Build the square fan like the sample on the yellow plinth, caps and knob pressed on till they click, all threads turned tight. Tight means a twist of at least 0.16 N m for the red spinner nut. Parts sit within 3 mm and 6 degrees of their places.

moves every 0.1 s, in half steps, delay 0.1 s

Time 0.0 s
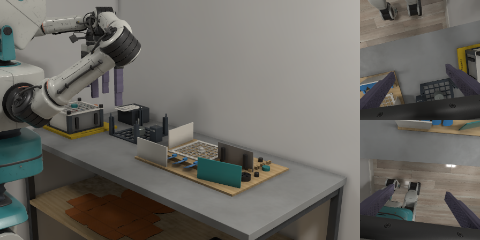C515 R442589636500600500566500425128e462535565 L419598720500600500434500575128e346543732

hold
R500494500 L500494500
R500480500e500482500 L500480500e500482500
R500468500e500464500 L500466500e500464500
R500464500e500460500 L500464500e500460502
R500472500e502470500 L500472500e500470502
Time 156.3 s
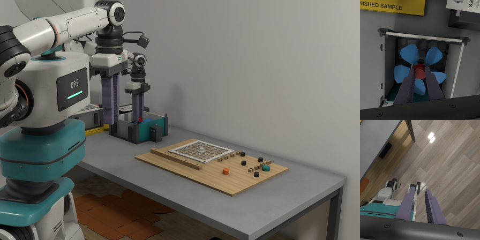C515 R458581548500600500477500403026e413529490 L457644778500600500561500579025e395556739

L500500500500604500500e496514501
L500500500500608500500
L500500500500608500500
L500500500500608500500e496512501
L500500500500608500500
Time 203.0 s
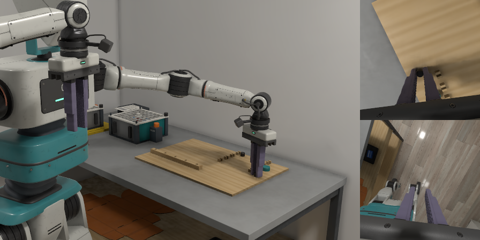C515 R439581532500600500452500412026e382529487 L572659654500600500448500586016e501582679

L502450500
L502432498
L500414500
L498406500
L498426500
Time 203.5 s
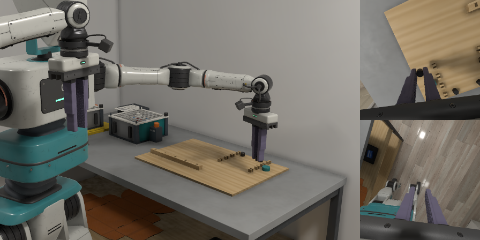C515 R439581532500600500452500412026e382529487 L572639654501600500448501585016e501574681

L500454500
L500480500
L500494500
hold
hold
B499500501
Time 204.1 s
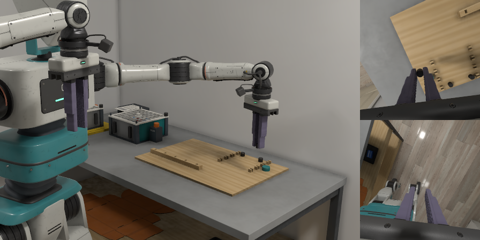C515 R439581532500600500452500412026e382529487 L572633654500600500448500586016e501572681

B490500509
B476500522
L497498506 B462499534
B456498538
B460499535
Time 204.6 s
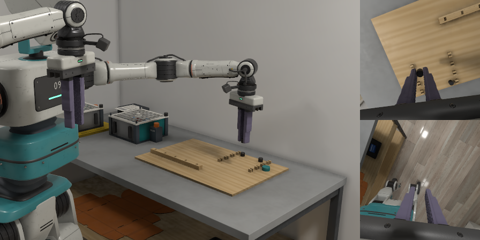C515 R433581544500600500460500408026e380529493 L554633677500600500441500580016e482572697

B472499524
B489500510
L505504495502500502500
L505502495
hold
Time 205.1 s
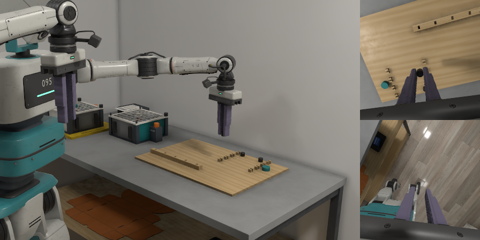C515 R430581549500600500464500407026e379529496 L545633687500600500437500578016e472572703

hold
hold
hold
hold
hold
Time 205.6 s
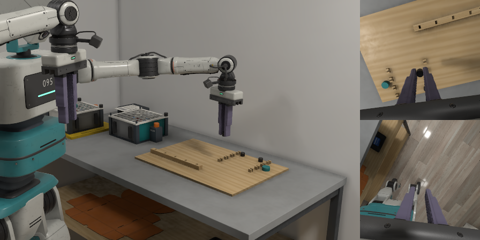C515 R430581549500600500464500407026e379529496 L545633687500600500437500578016e472572704

L489498516500496500500
L475498536500490500500
L454498565500482500500
L435498590500476500500
L424496602498474502500
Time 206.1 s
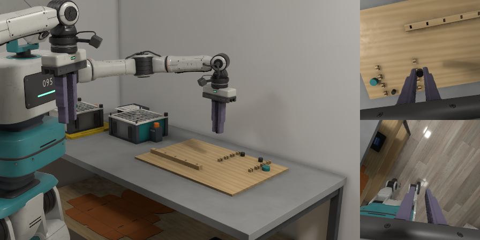C515 R430581549500600500464500407026e379529496 L535632700501600501428500569016e462572719

L422496606498472502500
L424496606500472502500
L424498606500472502500
L424498606500470502500
L423496608500470502500
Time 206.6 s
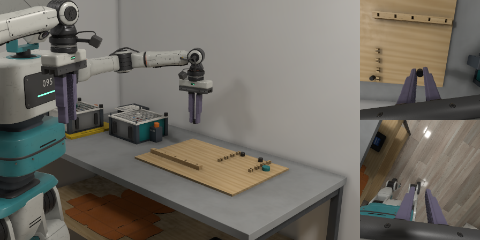C515 R430581549500600500464500407026e379529496 L514631730500600500412500547016e440572738

L423498608500472500500
L424498606500472500500
L422498606502472502500
L424498606502472502500e438500519
L424498606500472500500
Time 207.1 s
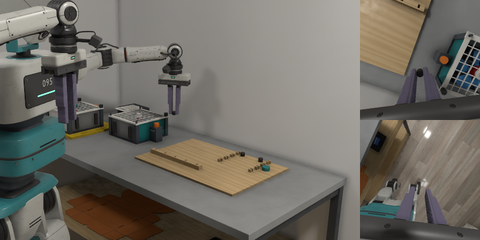C515 R430581549500600500464500407026e379529496 L493631760500600500402500521016e419570746

L423500608500472500500
L423500608502470502500
L424500606502470502500
L424502606502472500500e479500502
L424504606502472500500e494506501
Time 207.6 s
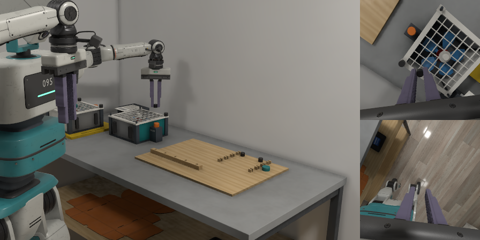C515 R430581549500600500464500407026e379530496 L471631789500600499400500494016e409569748

L428506603502474500500
L434508596502476500500
L450510572502480500500
L469512545504488501500
L488508522504496503500
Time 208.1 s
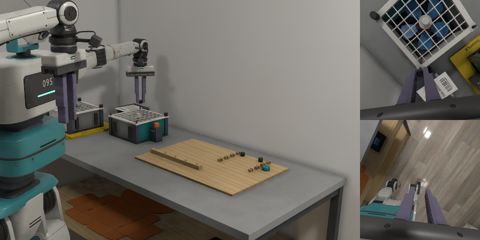C515 R430581549500600500464500407026e379529496 L456633811500600499404500474016e417569747

hold
L502500500
hold
hold
L505502493500498498500
